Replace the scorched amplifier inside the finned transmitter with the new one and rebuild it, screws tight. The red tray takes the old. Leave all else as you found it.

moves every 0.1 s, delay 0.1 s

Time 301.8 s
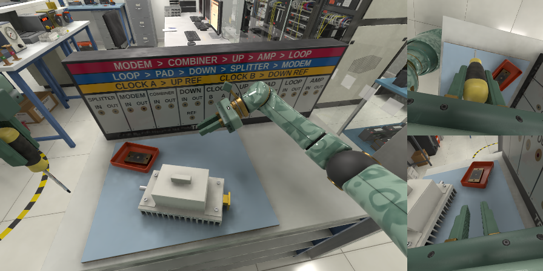C544 R495590351414547481479500598020e580574300 L417556298500600500484500599029e374499240 E493544

hold
hold
hold
hold
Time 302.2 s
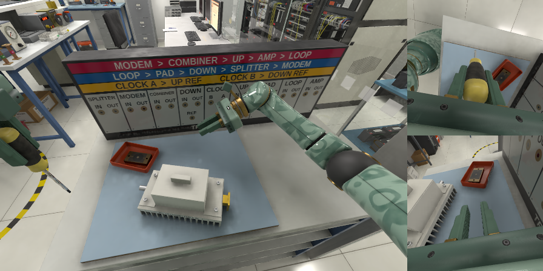C544 R496590351414547481479500598020e581574300 L417557298500600500484500599029e374499240 E493544

hold
hold
hold
hold
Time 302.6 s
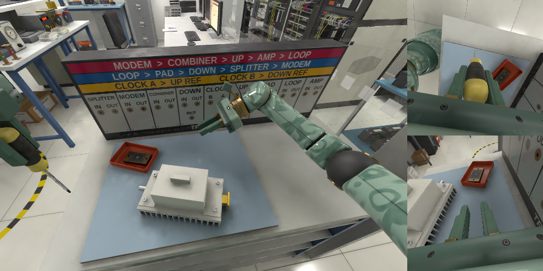C544 R496590351414547481479500598020e581574300 L417557298500600500484500599029e374499240 E493544

L512499505
L525499510
L538498515500503500500
L545498519500506500500
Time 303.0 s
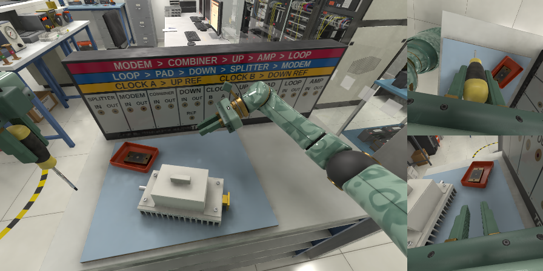C544 R496590351414547481479500598020e581574300 L422557300500600500484500599029e377496244 E493544

L547498520500507500500
L548497520501506499500
L548497520501506499500
L548498520501507499500
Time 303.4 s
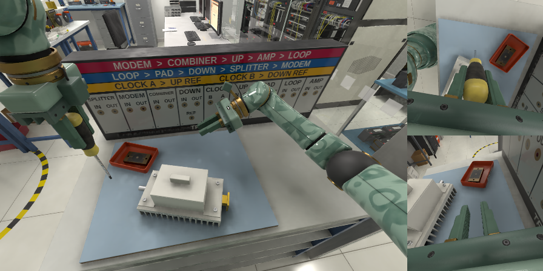C544 R495590351414547481479500598020e580574300 L442556309499600500493500600029e391489259 E493544

L544501518500507499500
L537504515500507500500
L523511509501507500500
L510516503501507499500
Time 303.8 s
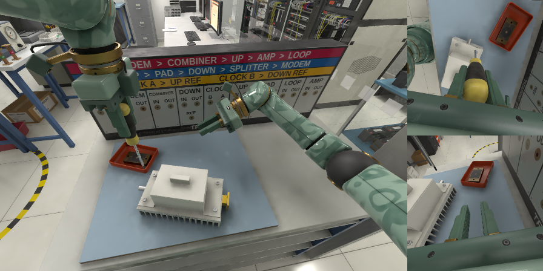C544 R495590351414547481479500598020e580574300 L460557316499600499503501600029e406488271 E493544

L502512500
hold
hold
hold
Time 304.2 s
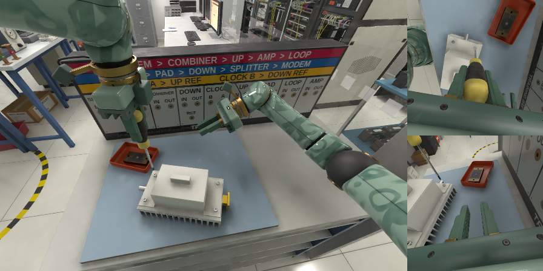C544 R496590351414547481479500598020e581574300 L463562317500600500509500600029e407491274 E493544

hold
hold
L499499500
hold
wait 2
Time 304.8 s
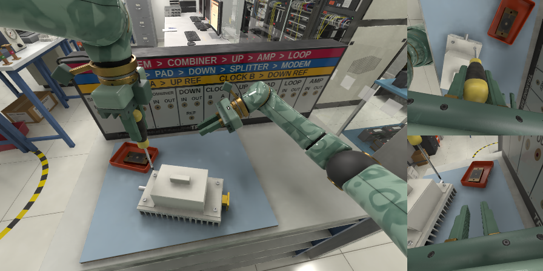C544 R495590351414547481479500598020e580574300 L463561318500600500509500600029e407491274 E493544

L500504499
L500509498
L500511498
L500510499
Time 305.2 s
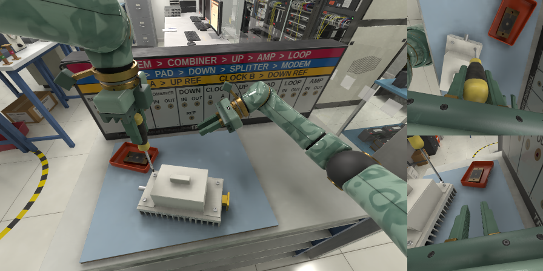C544 R495590351414547481479500598020e580574300 L463564317500600500509500600029e407491274 E493544

L500509499
L500507499
L500504499
hold
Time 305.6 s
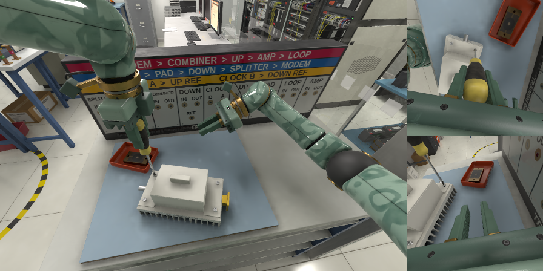C544 R495590351414547481479500598020e580574300 L463567317500600500509500600029e407493276 E493544

hold
hold
L500503500500509500500
L500503499500520500500
L500503499500536500500
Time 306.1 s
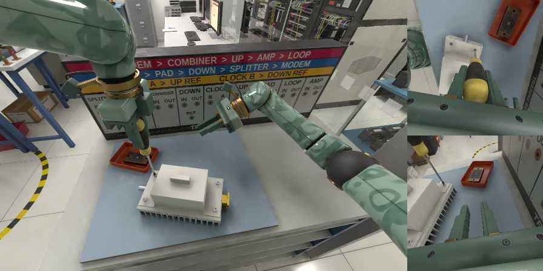C544 R495590351414547481479500598020e580574300 L463567317500600500514500599029e406494276 E493544

L499503500500549500500
L499503500500555500500
L499502500500556500500
L499502500500557499500
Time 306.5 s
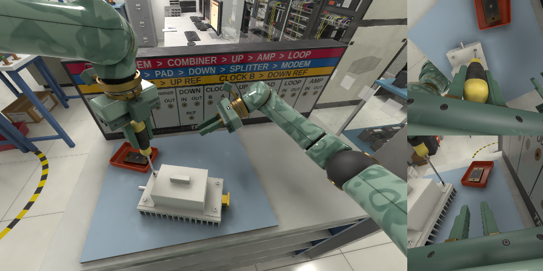C544 R495590351414547481479500598020e580574300 L463568317500600500571500570029e403501279 E493544

L499502500500556499500
L500502500500556500500
L500502500500556500500
L499502500500557499500
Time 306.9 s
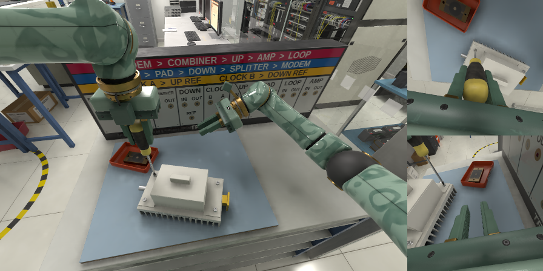C544 R496590351414547481479500598020e580574300 L462568317499600500600501494029e400510282 E493544

L499502500500556499500
L500502500500556499500
L500502500500556499500
L500502500500556499500
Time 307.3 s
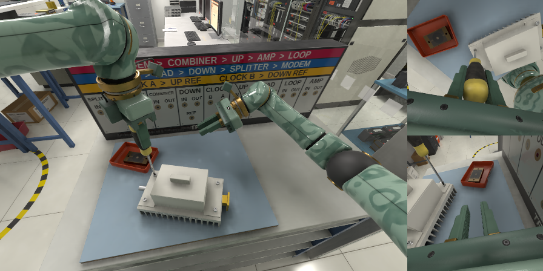C544 R496590351414547481479500598020e580574300 L462568317500600500570500429029e399518284 E493544

L500502500500557499500e499527505
L500502500500556499500
L500502500500557499500
L500502499500556499500
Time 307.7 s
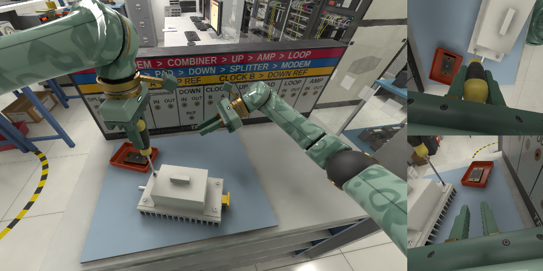C544 R495590351414547481479500598020e580574300 L462568317499600500484500401029e399528286 E493544

L500502499500556499500
L500502500500556499500e502513502
L500502500500557500500e501506501
L500502499500557500500e500502500
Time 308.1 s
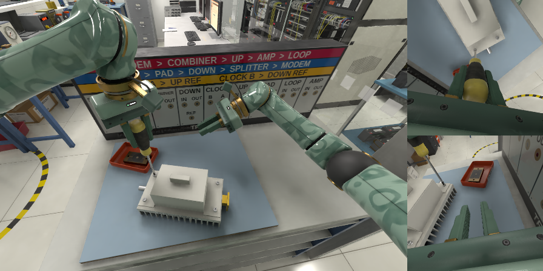C544 R495590351414547481479500598020e580574300 L462568318500600500416500445029e400534287 E493544

L500502499500557500500e500501500
L500502499500556500500e500501500
L500502500500557500500e500501500
L500502500500557500500e500501500
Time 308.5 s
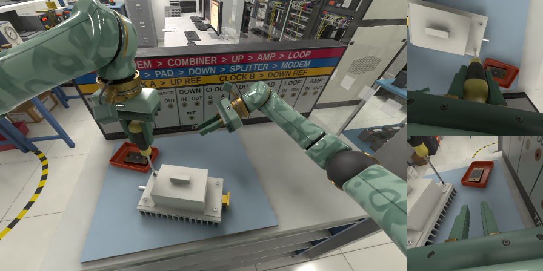C544 R495590351414547481479500598020e580574300 L462568318500600500401500516029e400535288 E493544

L500502500500556500500e500501500
L499502500500556500500e500504500
L499502500500556500500e501507501
L499502499500557500500
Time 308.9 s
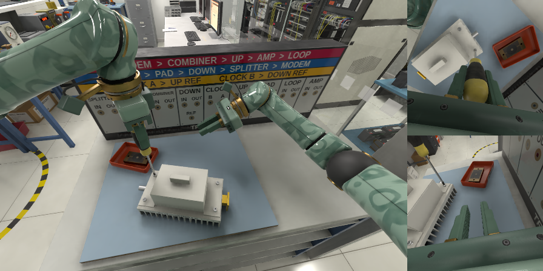C544 R495590351414547481479500598020e580574300 L462568318500600500455500589029e400535288 E493544

L499502499501556500500
L499502500501556500500
L500502500500553500500
L500502500500534500500
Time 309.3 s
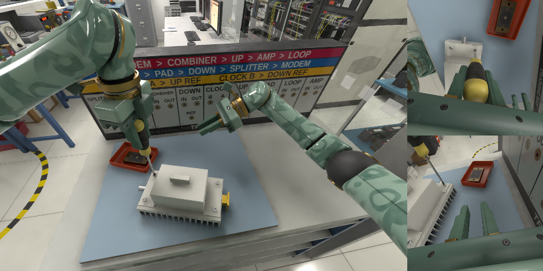C544 R495590351414547481479500598020e580574300 L462568317500600500536500593029e402541288 E493544

L500502500501513500500
hold
hold
L500498501500495500500
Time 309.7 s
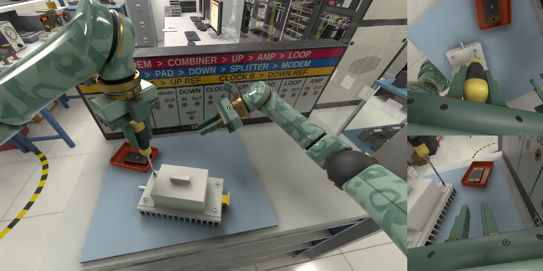C544 R496590351414547481479500598020e581574300 L462568317500600500562500579029e403543289 E493544

L500494500500487500500
L500493500501470501500
L500496499501454501500
L500499499501446500500e495484497
